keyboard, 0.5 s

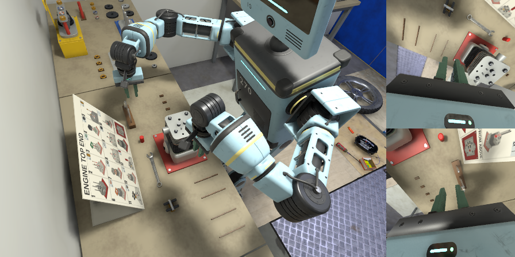R -203 730 701, 1 100 0, -96 1 -28, 24. L 74 658 391, -1 100 0, -59 -1 80, 17. Base. Camera 920, 7 81 59, 100 -8 0

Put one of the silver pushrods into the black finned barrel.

R> a17 f30 s27 q19 L> d68 r12 s101 q10
